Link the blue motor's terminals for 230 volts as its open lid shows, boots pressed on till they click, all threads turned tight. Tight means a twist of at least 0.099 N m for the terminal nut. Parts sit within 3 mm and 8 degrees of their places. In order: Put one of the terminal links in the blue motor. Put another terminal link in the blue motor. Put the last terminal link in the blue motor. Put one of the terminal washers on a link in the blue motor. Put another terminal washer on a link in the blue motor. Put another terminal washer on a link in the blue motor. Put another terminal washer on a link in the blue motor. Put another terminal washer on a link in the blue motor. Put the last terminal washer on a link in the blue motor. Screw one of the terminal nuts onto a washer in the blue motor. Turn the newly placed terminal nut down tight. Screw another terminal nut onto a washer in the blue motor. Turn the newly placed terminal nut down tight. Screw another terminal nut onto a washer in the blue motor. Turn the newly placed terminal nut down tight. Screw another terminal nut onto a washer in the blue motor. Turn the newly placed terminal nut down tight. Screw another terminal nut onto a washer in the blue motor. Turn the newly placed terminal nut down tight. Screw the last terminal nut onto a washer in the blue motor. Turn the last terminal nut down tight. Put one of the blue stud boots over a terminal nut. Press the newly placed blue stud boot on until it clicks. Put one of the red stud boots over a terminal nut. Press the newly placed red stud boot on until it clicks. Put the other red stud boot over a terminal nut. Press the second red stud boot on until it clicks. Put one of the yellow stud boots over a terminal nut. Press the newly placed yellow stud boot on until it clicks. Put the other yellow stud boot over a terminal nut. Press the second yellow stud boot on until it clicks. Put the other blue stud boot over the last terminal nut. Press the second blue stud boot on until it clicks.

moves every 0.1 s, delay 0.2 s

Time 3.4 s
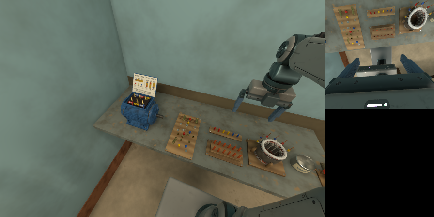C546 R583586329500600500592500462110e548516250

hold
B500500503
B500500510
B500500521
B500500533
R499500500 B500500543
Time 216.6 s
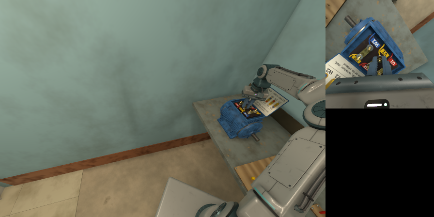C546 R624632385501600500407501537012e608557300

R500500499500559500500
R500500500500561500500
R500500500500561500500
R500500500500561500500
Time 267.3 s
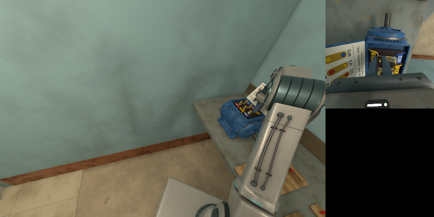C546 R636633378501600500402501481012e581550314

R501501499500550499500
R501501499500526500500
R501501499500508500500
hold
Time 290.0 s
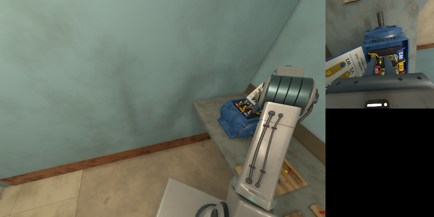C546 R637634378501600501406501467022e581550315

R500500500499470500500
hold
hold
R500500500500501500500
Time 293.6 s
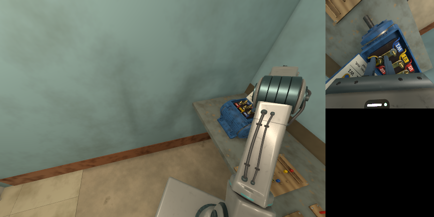C546 R637634378501600500401501517022e578551317

R500500500500451500500e512496490
R501500500500451500500
R501499500500454500478
R500500500500470500500
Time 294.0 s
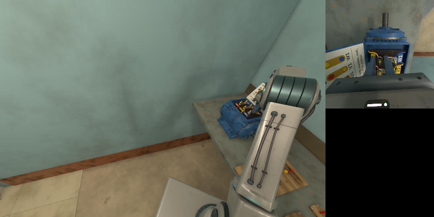C546 R637634378501600500417501444022e582550314

hold
hold
R499500500500501500500
R499500500500507500500
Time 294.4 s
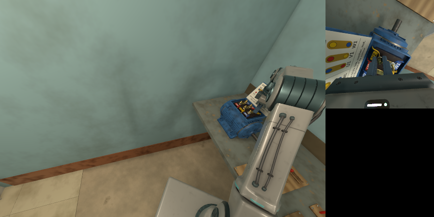C546 R637634378501600500429501430014e583549312

R499500500500514500500
R500500500500518500500
R500500500500519500500
R500500500500519500500
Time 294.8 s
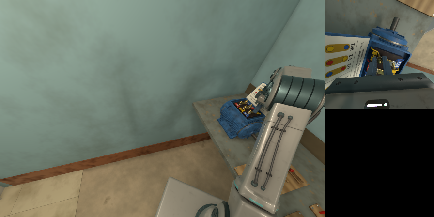C546 R637634378501600500418501442014e582550313

R500500500500518500500
R500500500500518500500
R500500500500518500500
R500500500500518500500
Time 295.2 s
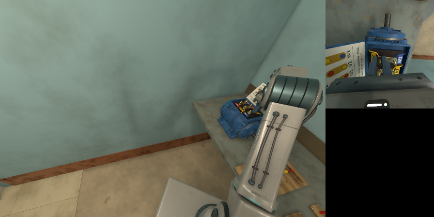C546 R637634378501600500406501466013e581550314

R501500500501518500500
R501500500501514500500
R501500499500510500500
R501500500500507500500
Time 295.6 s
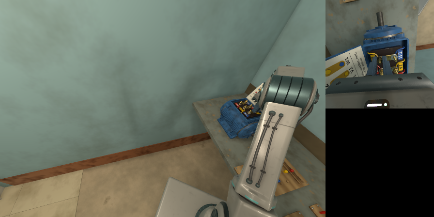C546 R637634378501600501401501488014e580550315

R501500500500507499500
R501500500500507499500
R501500500500507500500
R501500500500511500500
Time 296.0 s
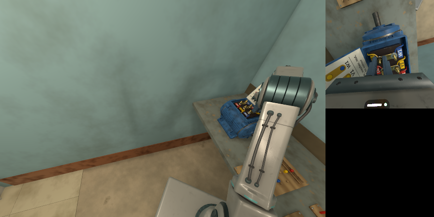C546 R637634378501600500400501498014e579551316

R501500500500516500500
R501500500500518499500
R501500500500517500500
R501500500500512500500
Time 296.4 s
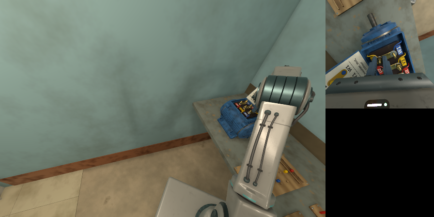C546 R636634378501600500401501517014e578551317

hold
hold
hold
R501500499500500499510
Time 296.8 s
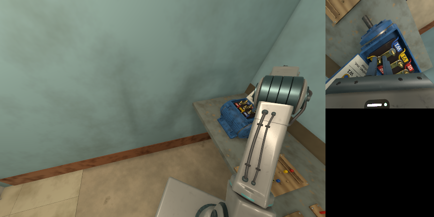C546 R636634378500600500404500527014e578551317

R501500499500500499508
hold
hold
R500500501500489500500
R500500500500471500500
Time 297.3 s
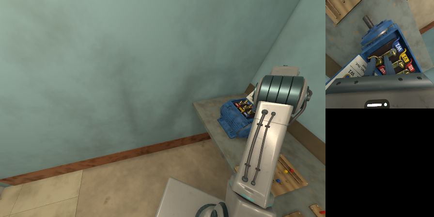C546 R637634378501600500404501527022e577551317

R501500500500457500500
R500500500500451501500
R500500500500451500500
R500500500500451500500
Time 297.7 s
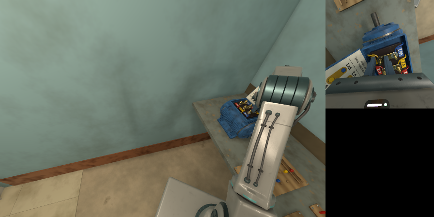C546 R637634378501600501401501484022e580550315

R499499500499461500478
R500500500499480500500
R500500500500494500500
hold
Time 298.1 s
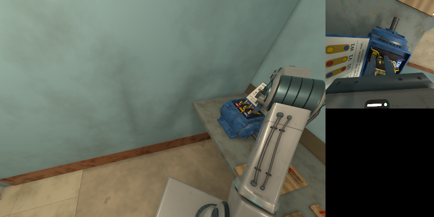C546 R637634378501600500428501431014e583550313

R500501500500504500500
R500501500500511500500
R500501500500517500500
R500501500500519500500
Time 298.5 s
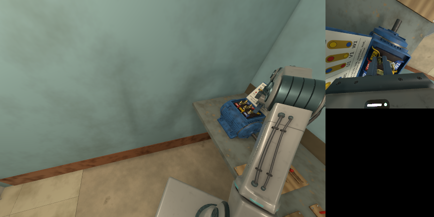C546 R637634378501600500426501432014e583550313

R500500500500518500500
R500500500500518500500
R500500500500518500500
R500500500501518500500
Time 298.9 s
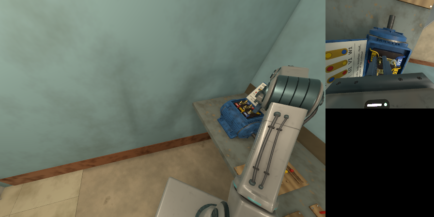C546 R637634378501600500411501453013e581550314

R500500500501518500500
R500500500500519500500
R501500500500517500500
R501500500500512500500
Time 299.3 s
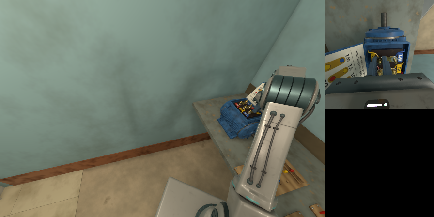C546 R636634378501600501403501477013e580550315

R501500500500508499500
R501500500500507499500
R501500500500506500500
R501500500500506500500
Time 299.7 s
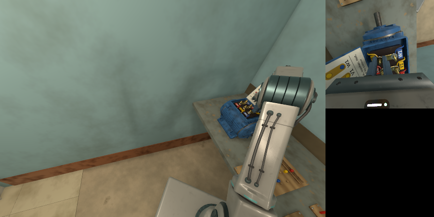C546 R636634378501600500400501493014e579551316

R501500500500509500500
R501500500500514500500
R501500500500518500500
R501500500500519499500
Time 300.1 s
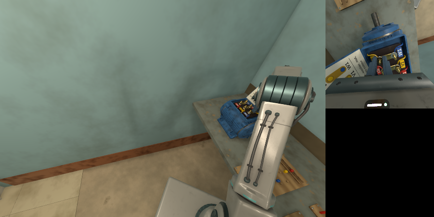C546 R636634378500600500400500504014e578551317

R501500500500515499500
hold
hold
hold
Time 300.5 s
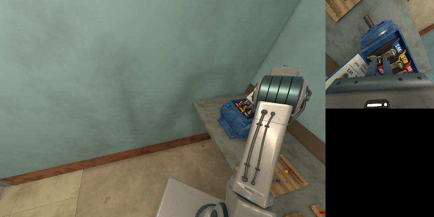C546 R636634378501600500404501526014e577551317

R501500500500506500500
R501500500500512500500
R501500500500515500500
R502500499500514499500
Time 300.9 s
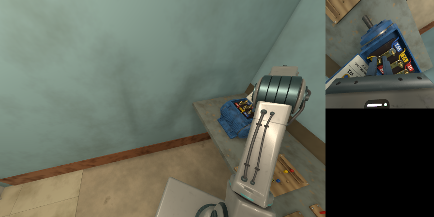C546 R636634378500600500405500532014e577552318

R502500499500509499500
hold
hold
R501500499500500500510
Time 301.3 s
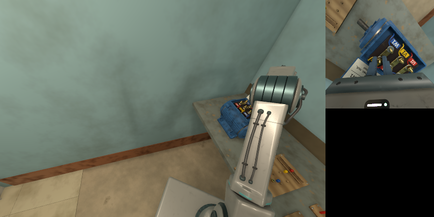C546 R636634378501600500411501546014e576552318

R501500499500500500509
hold
R500500500
R500500500500496500500
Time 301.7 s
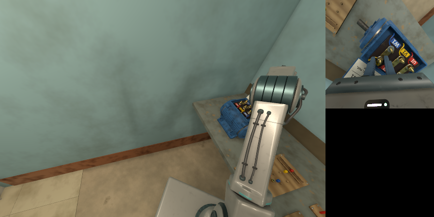C546 R636634378501600501412500547023e576552318

R500500500500480500500
R500500500500463500500e509495493
R499500500500453500500
R500500500500451500500
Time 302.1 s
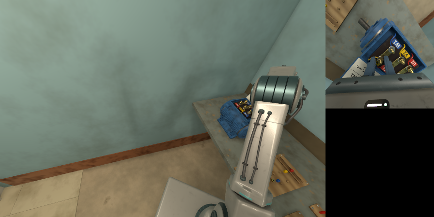C546 R637634378501600501405501530023e578551317

R500500500500451500500
R500500500500454500478
R500500500500470500500
hold
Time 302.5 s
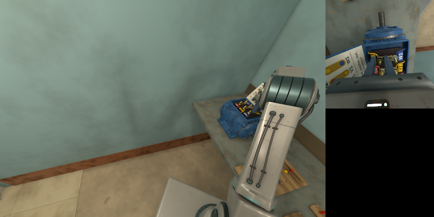C546 R637634378501600501407501463023e581550314

R500500500
R500500500500501500500
R500500500500507500500
R500500500500514500500
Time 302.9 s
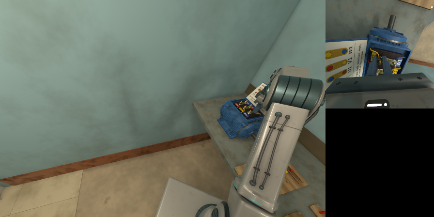C546 R637634378501600501415501447014e582550314

R500500500500518500500
R500500500500518500500
R500500500500518500500
R500500500500518500500
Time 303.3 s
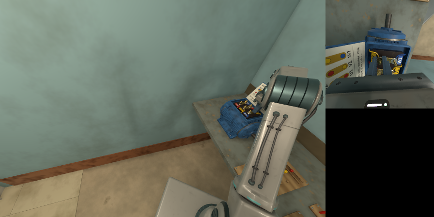C546 R637634378501600501407501464013e581550315

R500500500500519500500
R501500500500519500500
R501500500500514500500
R501500500500509499500
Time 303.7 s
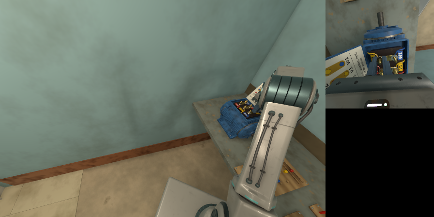C546 R636634378501600500401501488014e579551316

R501500500500507499500
R501500500500507500500
R501500500500507500500
R501500500500507500500
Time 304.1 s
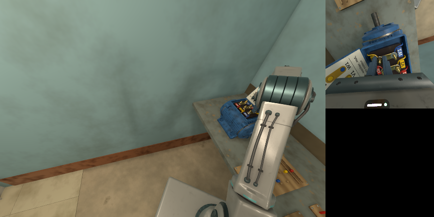C546 R637634378501600500400501502014e579551316

R501500500500511500500
R501500500500515500500
R501500500500514499500
R501500500500510499500
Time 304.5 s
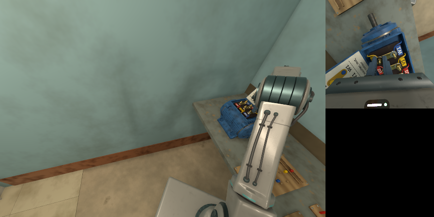C546 R636634378500600500401500515014e578551317

R501500500500507500500
R501500500500506500500
R502500500501506500500
R502500500501507499500
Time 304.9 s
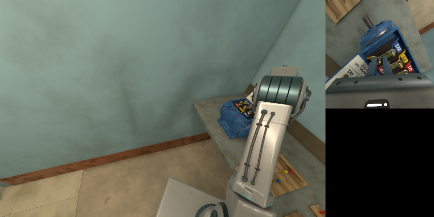C546 R636634378500600500404500528014e577552318

R502500500500511499500
R502500500500515499500
R502500500500511500500
hold
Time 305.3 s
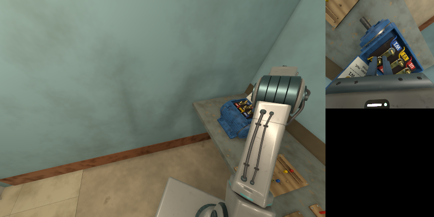C546 R636634378501600500408500540014e576552318

hold
R500500500500500500500
hold
hold
R501500500
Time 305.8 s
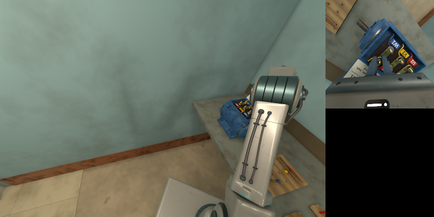C546 R636634378500600500411500546014e576552318

R501500500500500500510
R501500500500500500509
hold
hold
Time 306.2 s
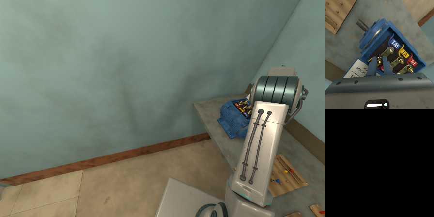C546 R636634378500600500411500546023e576552318

R499500500500498500500
R500500500500484499500
R501500500500466499500
R501500500500455500500
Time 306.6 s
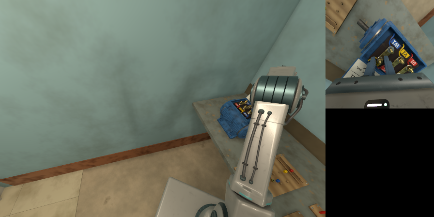C546 R636634378501600500408501539023e576552318

R501500500500451500500
R501500500500451500500
R500499500500452500478
R500499500500467500500
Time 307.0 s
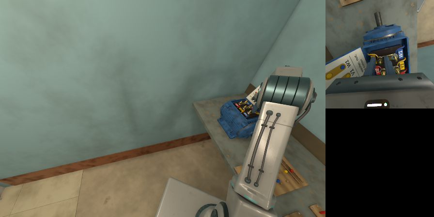C546 R637634378501600501404501474023e580550315

R500500500500485500500
hold
hold
R500500500500506500500
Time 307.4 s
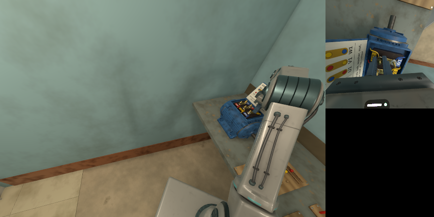C546 R637634378501600501416501446014e582550314

R500500500500513500500
R500500500500518500500
R500500500500518500500
R500500500500518500500
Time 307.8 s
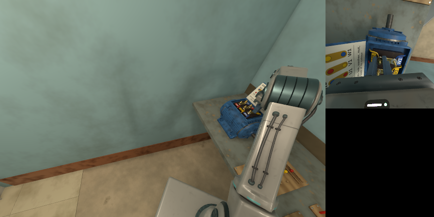C546 R637634378501600500408501460013e581550315

R500500501500518500500
R500500500500519500500
R501500500500519500500
R500500500500493500500
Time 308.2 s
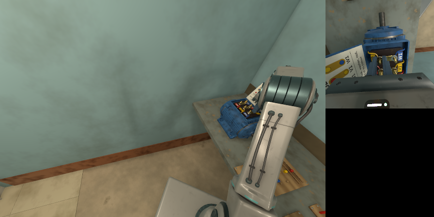C546 R636634378501600500401501484013e579551316

hold
hold
hold
hold
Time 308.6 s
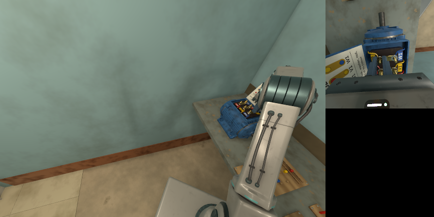C546 R636634378501600500403501478013e580551315

R500500500500505500500
R501499500500509500500
R501499500500508500500
hold
hold
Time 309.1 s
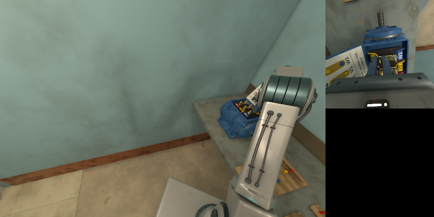C546 R636634378500600500401500485013e579551316

R501499500500505500500
R501499500500508500500
R501499500500507500500
hold
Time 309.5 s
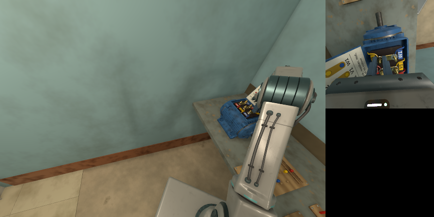C546 R636634378500600500401500489013e579551316

hold
R501499500500506499500
R501499500500510499500
hold
